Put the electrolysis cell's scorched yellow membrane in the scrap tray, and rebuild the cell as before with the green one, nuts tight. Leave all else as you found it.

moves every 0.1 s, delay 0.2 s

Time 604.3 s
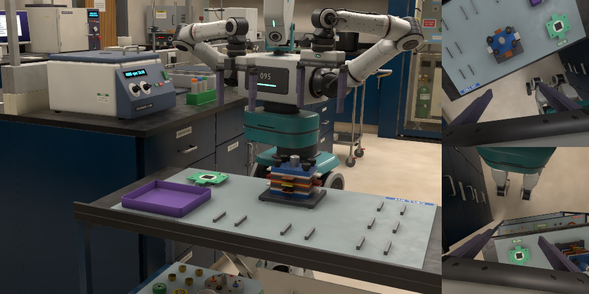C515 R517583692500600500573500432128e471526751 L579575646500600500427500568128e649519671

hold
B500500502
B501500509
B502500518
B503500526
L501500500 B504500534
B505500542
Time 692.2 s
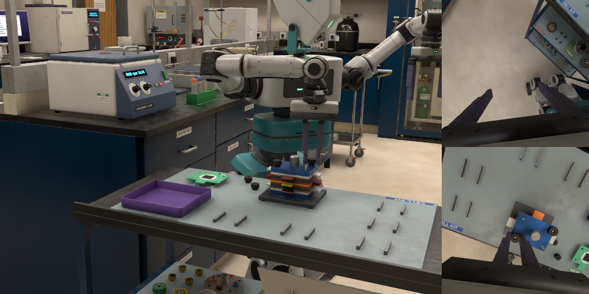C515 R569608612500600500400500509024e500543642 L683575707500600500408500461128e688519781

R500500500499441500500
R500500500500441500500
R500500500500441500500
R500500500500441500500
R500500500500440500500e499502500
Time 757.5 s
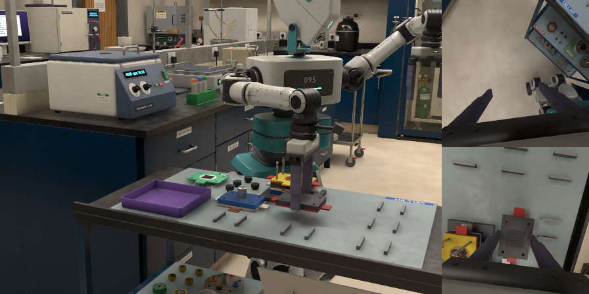C515 R556626573500600500456500410080e516560637 L683575707500600500408500461128e688519781

hold
hold
R500505500
R500511500
R500512500
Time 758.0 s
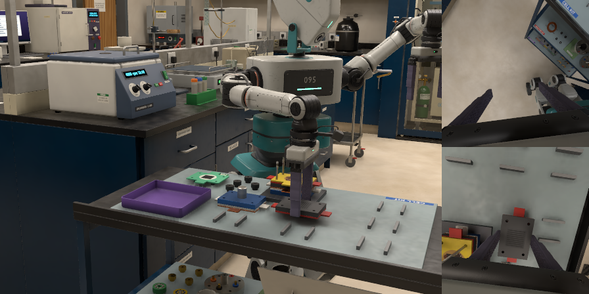C515 R556629573500600500456500410080e516562636 L683575707500600500408500461128e688519781

R500508500
R500503500
hold
hold
R500501500500500500514
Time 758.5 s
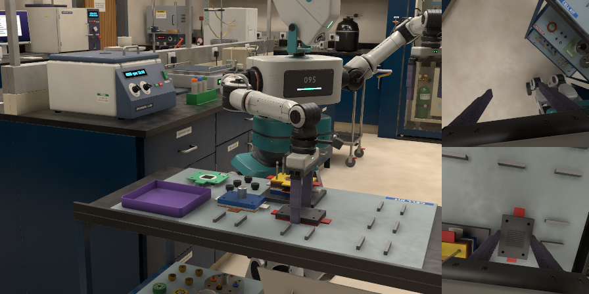C515 R556634573500600500456500410080e516564636 L683575707500600500408500461128e688519781

hold
hold
hold
R499495500500501500460
R499486500500502500460
R500472502500509500460
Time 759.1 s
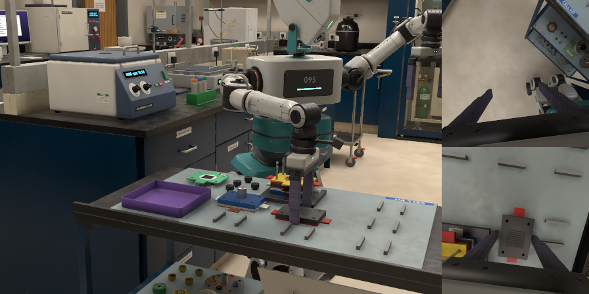C515 R556634573500600500456500410094e516564636 L683575707500600500408500461128e688519781

R502459505500521500500
R502453513500530500460
R503453523501534500475e483474504
R503458532501535500500
R505466540500535500500
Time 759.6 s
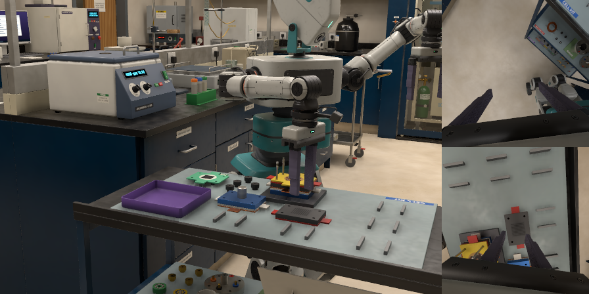C515 R557614577500600499427500431054e513556637 L683575707500600500408500461128e688519781

R505475547501535500500
R506482552501535500500
R507488554501535500500
R507493555501535500500
R506500550502533500500
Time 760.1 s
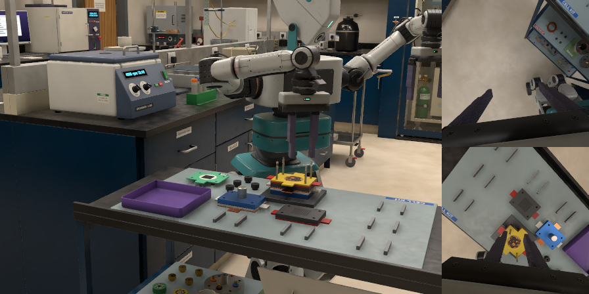C515 R560599601500600499400500490045e499547641 L683575707500600500408500461128e688519781

R505508542502529499500e488497505
R504512529502522499500
R502512514501513500500
R501510504501506500500
hold
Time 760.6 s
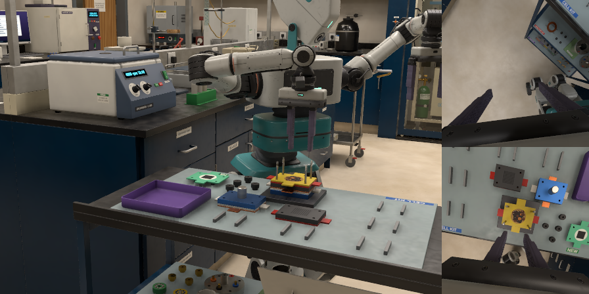C515 R562601623500600499409500541045e491545644 L683575707500600500408500461128e688519781

hold
hold
hold
hold
R500507500
R500516500
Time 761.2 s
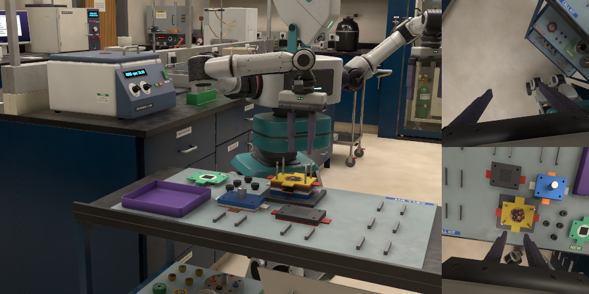C515 R562603623500600500410500544045e490546644 L683575707500600500408500461128e688519781

R500522500
R501525500
R501525500
R500524500
R500518500
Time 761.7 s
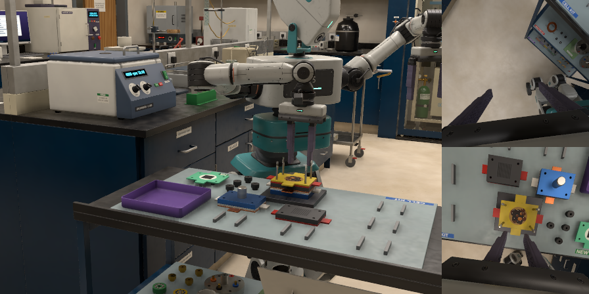C515 R562613623500600500410500544045e490550643 L683575707500600500408500461128e688519781

R500512500
R500506500
hold
hold
R500499500500500500482
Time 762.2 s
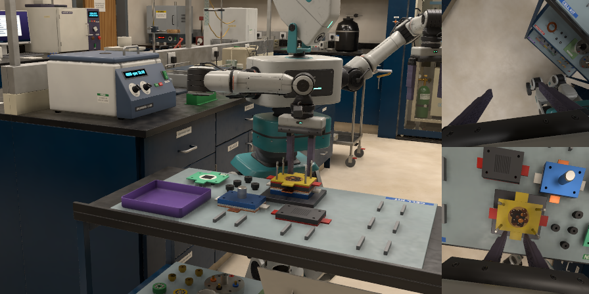C515 R562620623500600500410500544045e490553642 L683575707500600500408500461128e688519781

hold
R500500500
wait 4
R500500500500500500495
hold
hold
R500492500
R500484500
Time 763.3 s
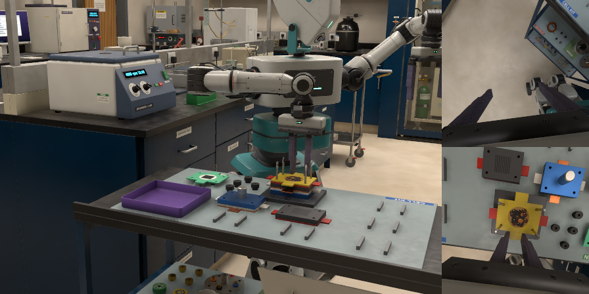C515 R562620623500600500410500544031e490553642 L683575707500600500408500461128e688519781

R500479500
R500478500
R500477500
R500478500
R499478500
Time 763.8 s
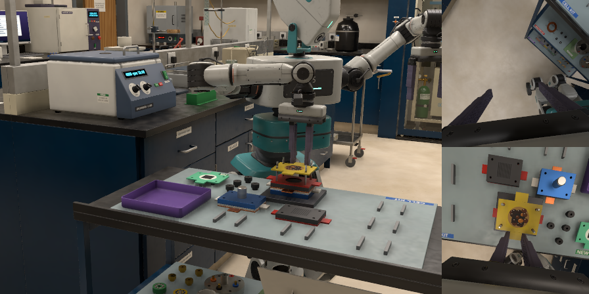C515 R562611623500600500410500544031e490550643 L683575707500600500408500461128e688519781

R494481500
R480488497
R465495494e473500512
R453499493500499501500
R447500492
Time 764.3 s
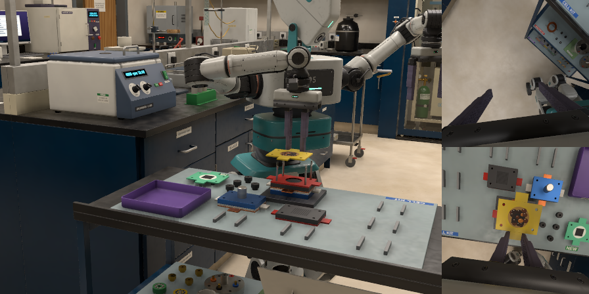C515 R556602622500600500410500543031e487547645 L683575707500600500408500461128e688519781

R445502492
R445502491
R446503491
R446504492
R446505492
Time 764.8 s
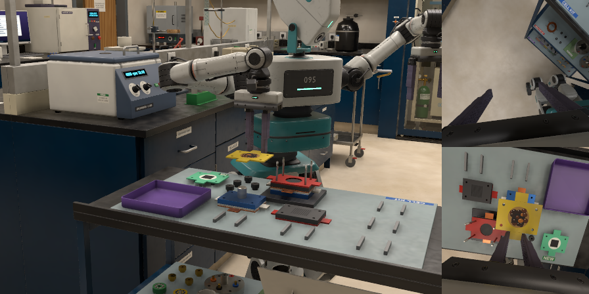C515 R527602618500600500410500543031e468552656 L683575707500600500408500461128e688519781

R446507492
R447510492
R448513492
R449518492
R453523492
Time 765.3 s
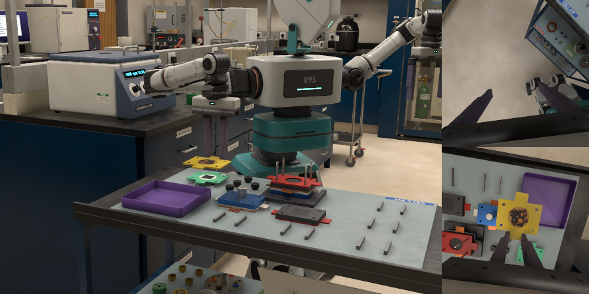C515 R498606613500600500410500543031e454559669 L683575707500600500408500461128e688519781

R463529494
R474532496
R487525498
R496514499
R501506500
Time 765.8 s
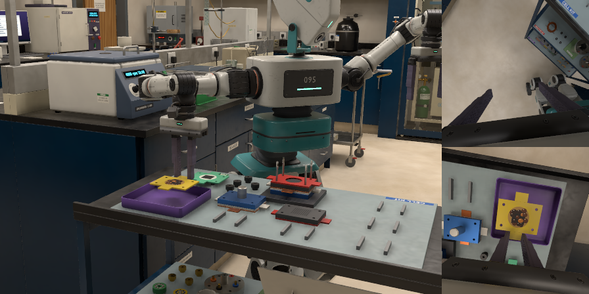C515 R477621611500600501410499543031e448563678 L683575707500600500408500461128e688519781

R501501500
hold
hold
hold
R504506499
R506513498
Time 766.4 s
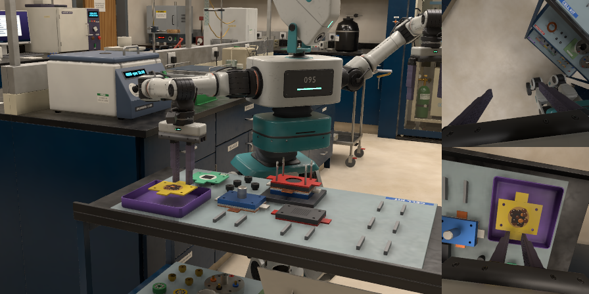C515 R477623610499600500410499543031e448564679 L683575707500600500408500461128e688519781

R505517499
R502517500
R500513501
R499509500
hold
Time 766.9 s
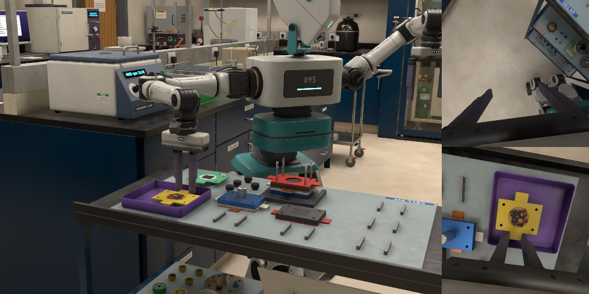C515 R479631610499600500410499543031e449564678 L683575707500600500408500461128e688519781

R500501500
hold
hold
R500500500500500500514
hold
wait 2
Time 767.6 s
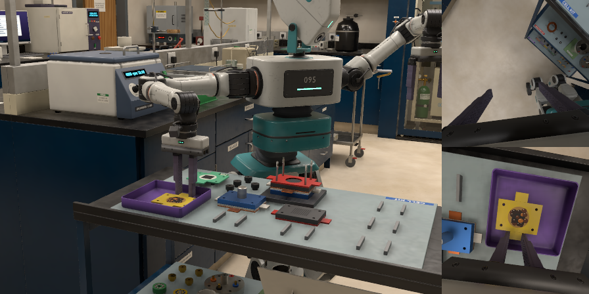C515 R479632610499600500410500543031e448564678 L683575707500600500408500461128e688519781

R500499500
R500492500
R500483500500500500540
R501476501500500500540
R501473504500501500540
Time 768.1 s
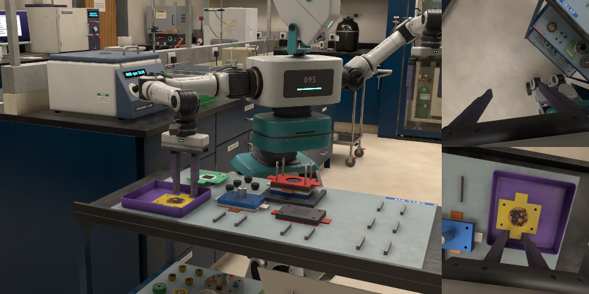C515 R479630610499600500410500543056e448564678 L683575707500600500408500461128e688519781

R505474515500501500540
R509479527500500500522
R513488537
R515495544e490510524 Le500500500
R516499547501501499500e491514526
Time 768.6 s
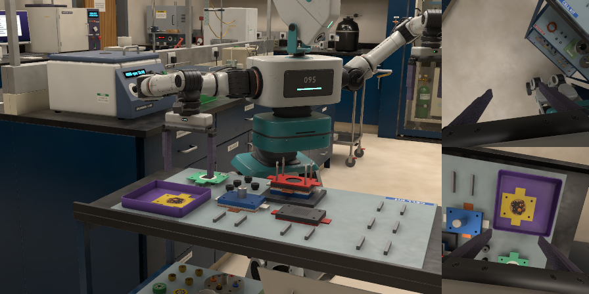C515 R482617618499600499410500543128e447564682 L683575707500600500408500461128e688519781

R516501546
R515506545
R514512542
R511519531
R506524518
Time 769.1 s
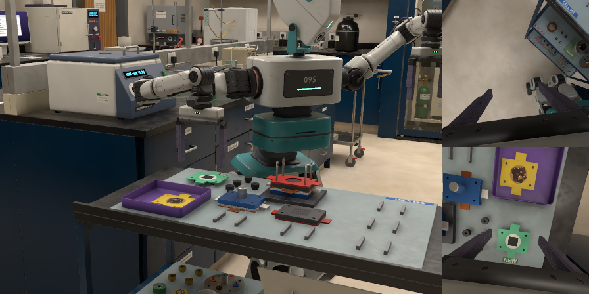C515 R490618643500600499410500544128e442570696 L683575707500600500408500461128e688519781

R503520508
R501512503
hold
R500501500
hold
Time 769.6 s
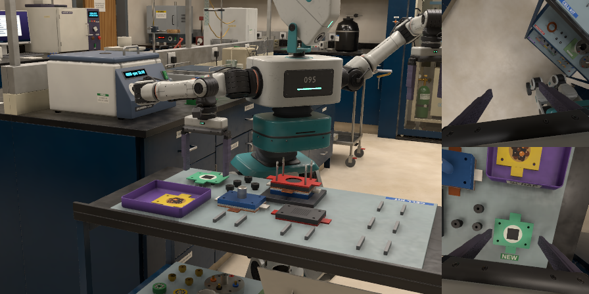C515 R493627650500600500410500544128e441571703 L683575707500600500408500461128e688519781

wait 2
R503504498
R506508496
R504510497
R501509499
hold
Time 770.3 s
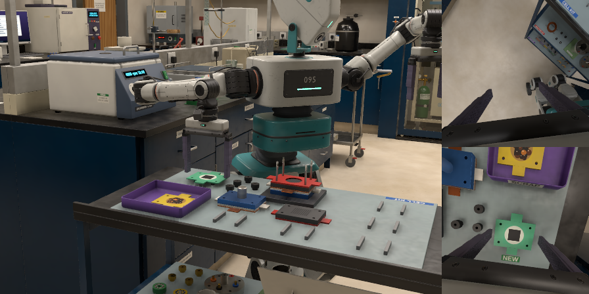C515 R494629649500600500410500544128e441570702 L683575707500600500408500461128e688519781

R500501500
hold
R500500500500499501481
hold
R500500500500500500500
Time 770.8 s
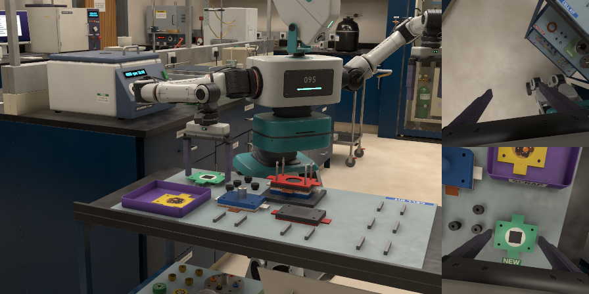C515 R494631649500600500410500544128e441570702 L683575707500600500408500461128e688519781

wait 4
R500500500500500500497
hold
hold
R501492500
R502481499e500503496
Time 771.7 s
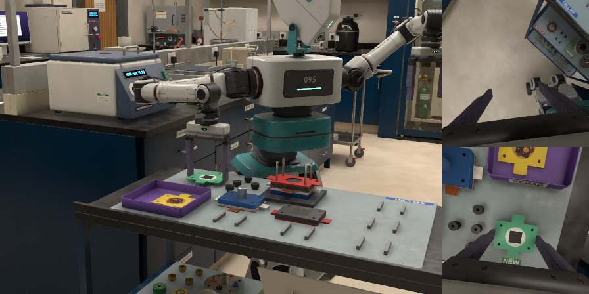C515 R494631649500600500410500544111e441570701 L683575707500600500408500461128e688519781

R506468496e504501484
R512460492
R521460487
R529464483
R534471479
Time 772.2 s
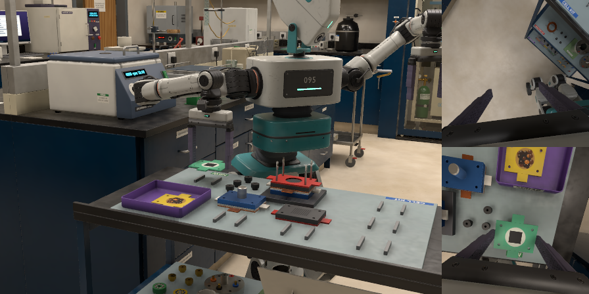C515 R497618647500600500410500544111e442569695 L683575707500600500408500461128e688519781

R538477477
R540482475
R541487474
R542490474e533479464
R543492474e534480468
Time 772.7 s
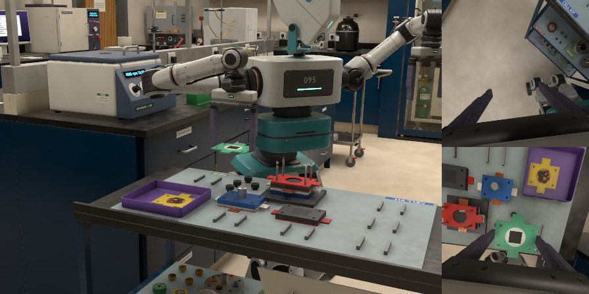C515 R516603636499600500410499544111e454558670 L683575707500600500408500461128e688519781

R543494474e535484471
R543497473
R543499472
R542501474
R536506478
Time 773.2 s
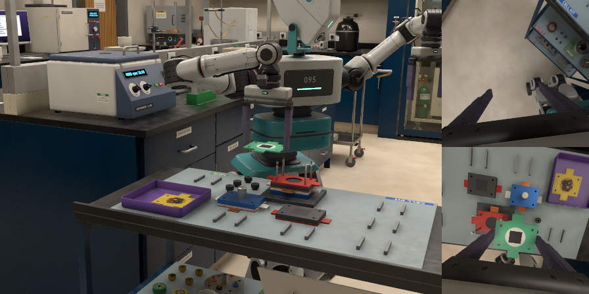C515 R539599621499600501410499544111e474549652 L683575707500600500408500461128e688519781

R527512482
R514512489
R505509496
R500505499
R499502500
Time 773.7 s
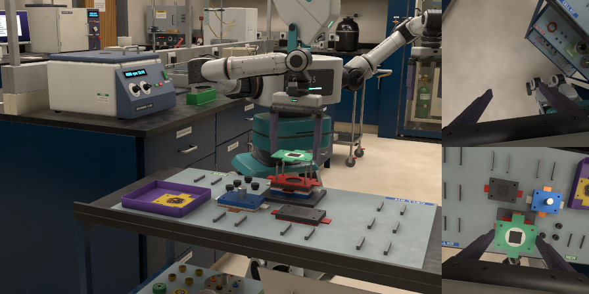C515 R556603610499600501410499544111e490548643 L683575707500600500408500461128e688519781

hold
hold
hold
R500502501
R500505501500500499500
R500507500
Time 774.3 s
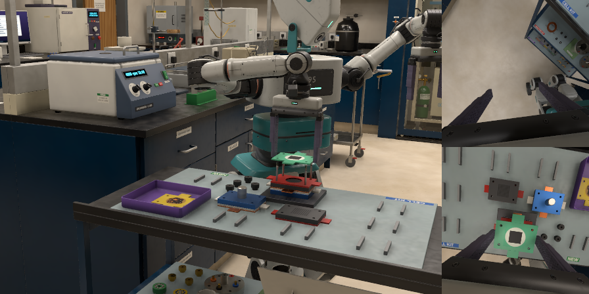C515 R556605610500600500410500544111e490548643 L683575707500600500408500461128e688519781

R500506500
hold
hold
hold
R500506500
R500513500
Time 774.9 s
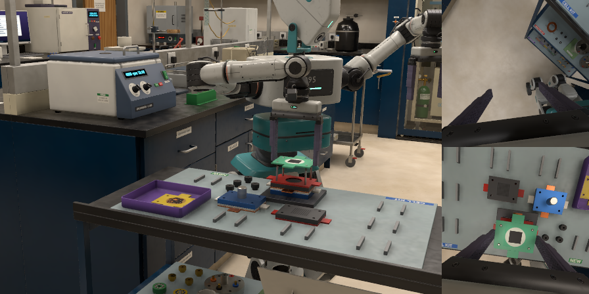C515 R556607611500600500410500544111e489550643 L683575707500600500408500461128e688519781

R500518500
R500519500
R500518500
R500517500e499503500
R500513500
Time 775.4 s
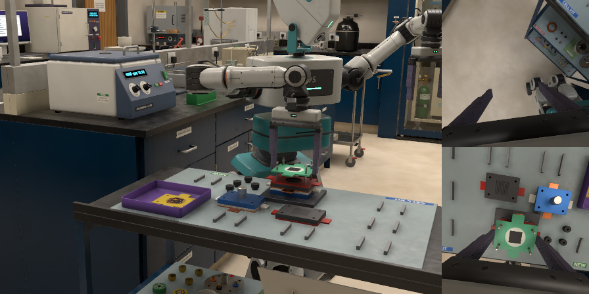C515 R556614611500600500410500544111e489552643 L683575707500600500408500461128e688519781

R500508500
R500504500
hold
R500501500
hold
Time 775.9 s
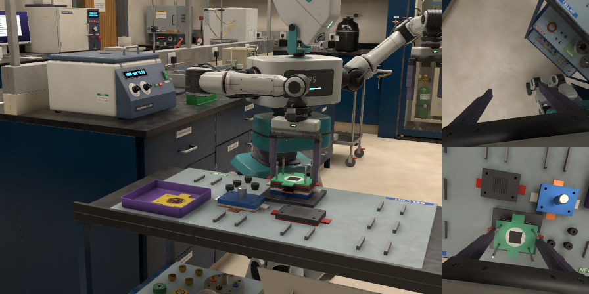C515 R556620611500600500410500544111e488554643 L683575707500600500408500461128e688519781

R500501500500500500517
hold
hold
hold
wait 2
R499499500500500500466
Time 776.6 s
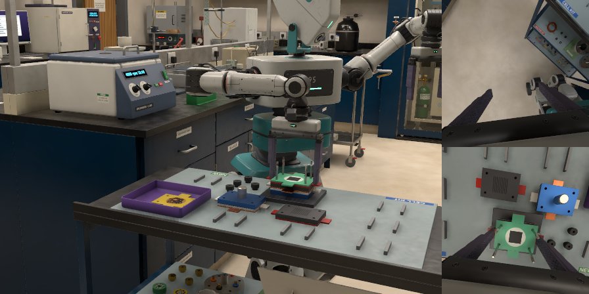C515 R556620611500600500410500544127e489554643 L683575707500600500408500461128e688519781

R499492500500498500500
R500481499500493500500
R501467499500484500500
R501458499500476500500
R500460493500474500500
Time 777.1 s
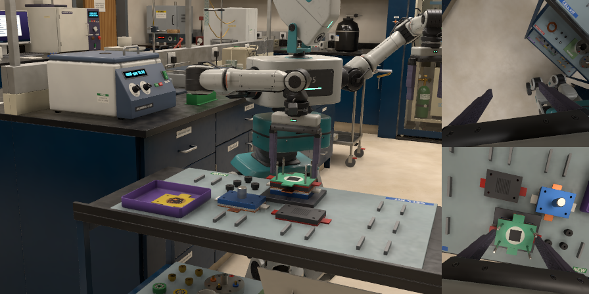C515 R556615610500600500407500536098e489553643 L683575707500600500408500461128e688519781

R500469484500476500500
R500483471500475500500
R500497460499473500500
R500505454499471500500
R500510452499470500500
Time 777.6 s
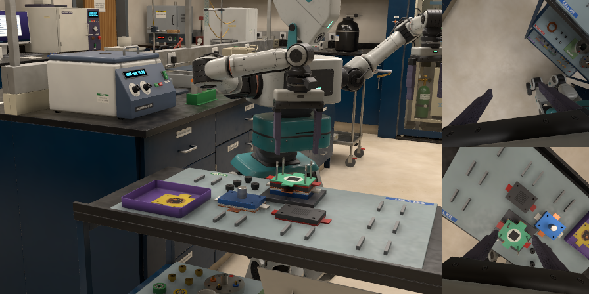C515 R556599601500600500401500489094e494547642 L683575707500600500408500461128e688519781

R500518453499469500500
R500526456499468500500
R500536466499468501500
R500543477498469501500
R500543488498473500500
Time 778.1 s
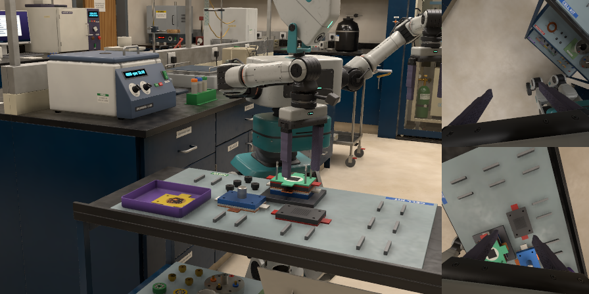C515 R556608577501600501423501436094e512551638 L683575707500600500408500461128e688519781

R500538495499477500500
R500525499499485500500
R501513500499493500500
R500505500
R500502500
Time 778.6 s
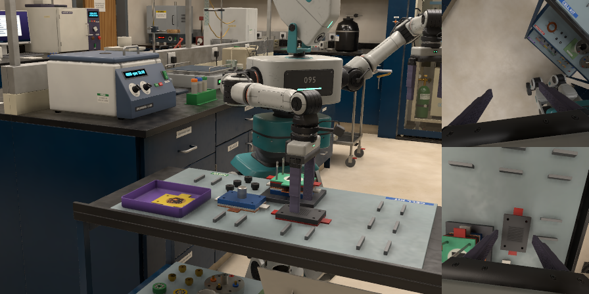C515 R556626573500600500455500411094e517560637 L683575707500600500408500461128e688519781

hold
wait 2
R500508500
R500516500
R500517499
R500512500
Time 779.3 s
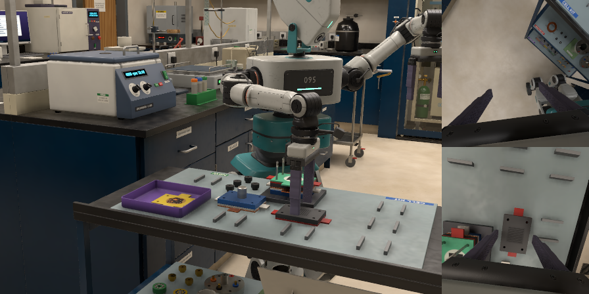C515 R556628573500600500456500410094e516561636 L683575707500600500408500461128e688519781

R500506500
R500502500
hold
R500500500500500499476
hold
